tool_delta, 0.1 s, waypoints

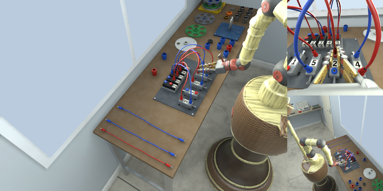R 275 1075 1057, -78 48 40, 46 1 89, 12. Base. Camera 2012, -9 78 62, 99 11 0

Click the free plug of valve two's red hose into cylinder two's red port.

R492499503500499500488 B500501500
